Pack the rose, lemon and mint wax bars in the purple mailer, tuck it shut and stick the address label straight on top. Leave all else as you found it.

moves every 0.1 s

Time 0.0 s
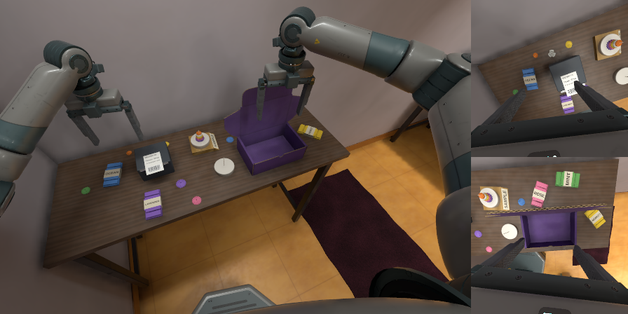C551 R538616388500600500598500519128e610558342 L406626367500600500598500519128e375591295

R500499499 L500499499
R500497499 L500497499
R500492499e497494501 L500491499e502492502
R500484499e498486501 L500484499e502484502
R500475498e498477501 L500475499e502476502
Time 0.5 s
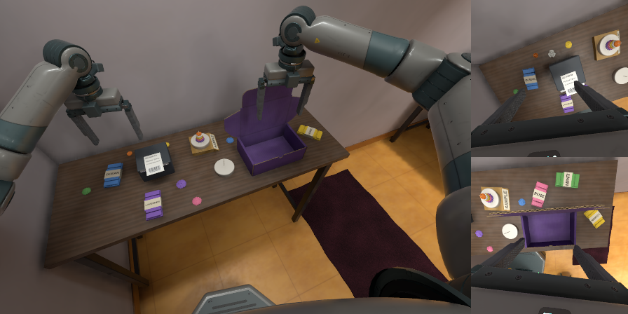C551 R538616388500600500598500519128e610557342 L406626367500600500598500519128e375591295

R500469498e498473501 L500469498e502472502
R500467498e497471501 L500467498e502470503
R500468499e497471502 L501468499e502470503
R500471499e497473501 L501471499e502472502
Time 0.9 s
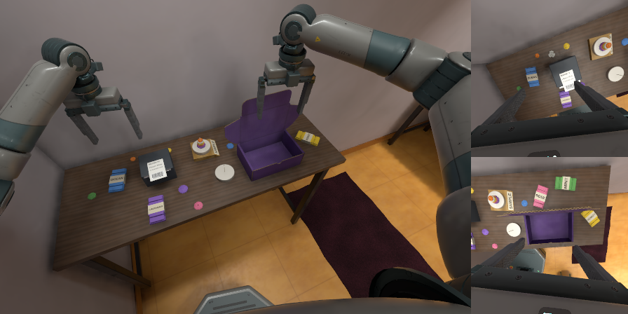C551 R538615388500600500598500519128e610557342 L406625367500600500598500519128e375590295

R500472499e497474501 L500472499e502472502
R500471499e497473501 L500471498e501472502
R500472499e497475501 L500472498e501474502
R500475499e497477501 L500475498e502476502
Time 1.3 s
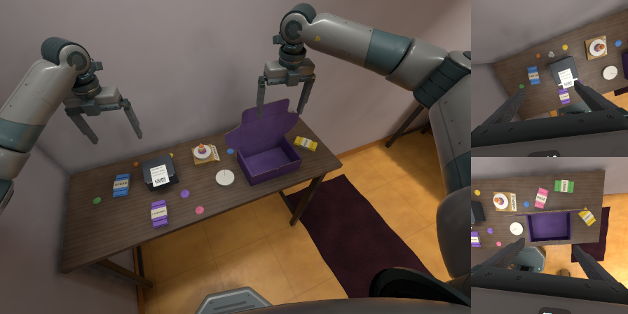C551 R538614388500600500598500519128e610556342 L406624367500600500598500519128e375590295

R500475499e498477501 L500475499e502476502
R500476499e498477501 L500477499e502476502
R500480499e498480501 L500480499e502478501
R501488498e498487501 Le502485500
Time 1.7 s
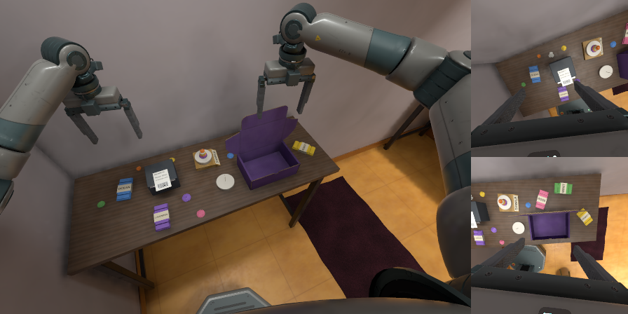C551 R538614388500600500598500519128e610557342 L406625367500600500598500519128e375590295

hold
hold
R500499499
hold
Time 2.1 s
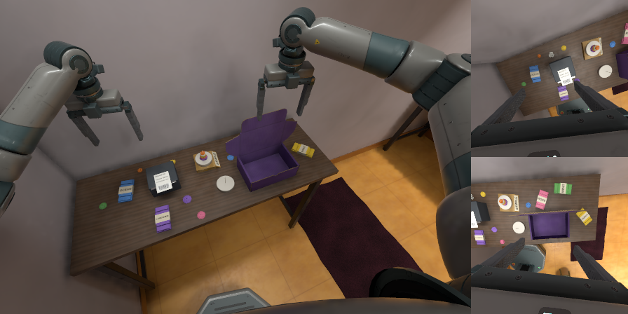C551 R538616388500600500598500519128e610558342 L406627367500600500598500519128e375591295

hold
hold
B501497501
B504489504
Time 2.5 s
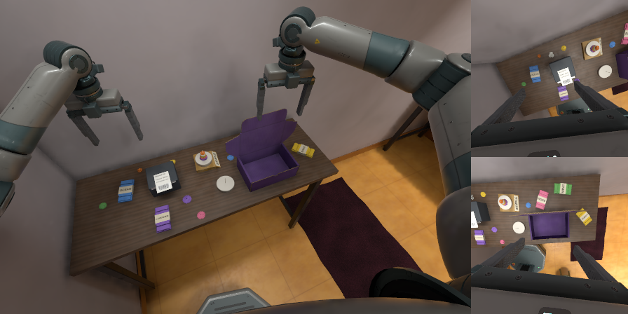C551 R539616388500600500598500519128e610558342 L406626367500600500598500519128e375591295

B509479508
B513470511
B516462514
B519454516
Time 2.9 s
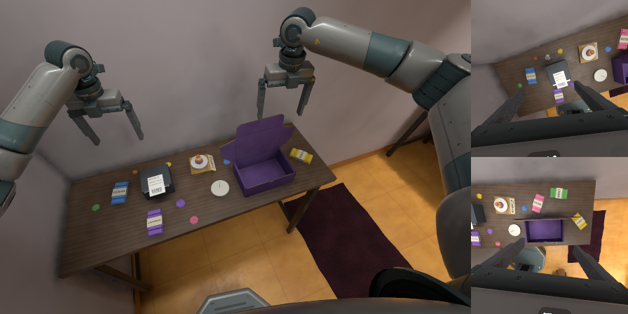C551 R539616389500600500598500519128e609558340 L406627368500600500598500519128e374591295

L502498499 B522448519
B525443521
B527439523
B528437524
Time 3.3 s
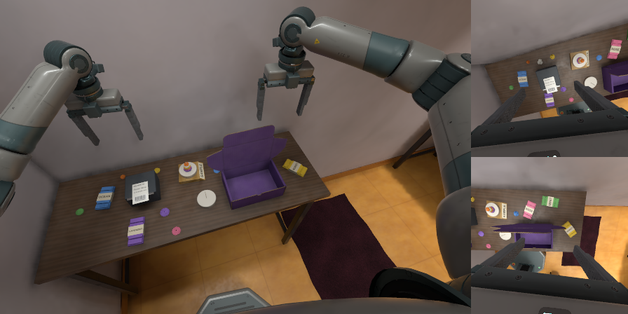C551 R538616388500600500598500519128e608558340 L406626368500600500598500519128e373591294

B528436524
B528436523
B527437523
B525440522
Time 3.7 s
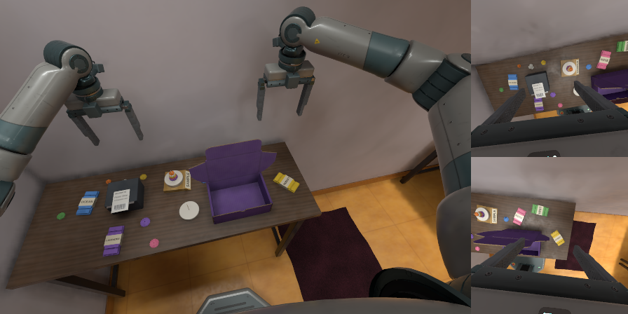C551 R538616388500600500598500519128e607558339 L406626367500600500598500519128e372591294

B524444521
B522450519
B519457516
B515464513
